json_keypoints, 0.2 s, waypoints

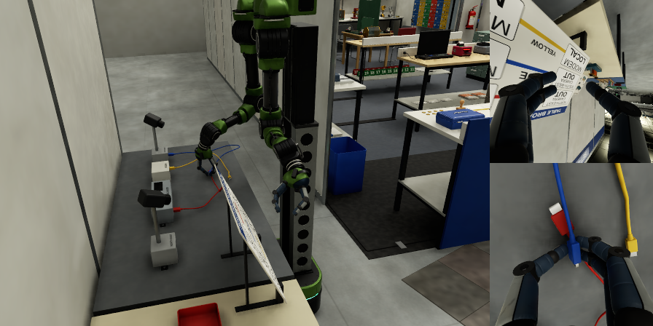R 344 -62 20, -18 7 -98, -91 38 19, 8, tips 0 -12 143, 12 13 145, -12 13 145. L 170 699 229, 50 65 -57, -79 61 0, 44, tips 0 31 145, 12 -30 146, -12 -30 147. Base. Camera 511 1711 899, -18 -89 -42, -98 21 -3
{"right": {"points": [365.2, -70.6, 138.1, 356.8, -67.3, 17.6, 331.0, -56.6, 23.1], "thumb": [0.0, -12.4, 143.0], "index": [11.5, 13.4, 144.9], "middle": [-11.5, 12.9, 145.1]}, "left": {"points": [109.7, 621.3, 298.4, 144.6, 718.4, 229.4, 195.2, 679.3, 229.5], "thumb": [0.0, 31.1, 145.5], "index": [11.5, -30.3, 146.2], "middle": [-11.5, -29.6, 146.6]}, "base": [0.0, 0.0, 0.000]}

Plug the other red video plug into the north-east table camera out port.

{"right": {"points": [369.0, -70.7, 150.7, 356.8, -65.8, 31.0, 338.6, -58.2, 34.9], "thumb": [0.0, -2.6, 138.9], "index": [11.5, 6.0, 142.1], "middle": [-11.5, 5.2, 142.0]}, "left": {"points": [109.6, 621.4, 298.5, 144.5, 718.5, 229.4, 195.1, 679.3, 229.5], "thumb": [0.0, 31.1, 145.4], "index": [11.5, -30.4, 146.1], "middle": [-11.5, -29.7, 146.5]}}
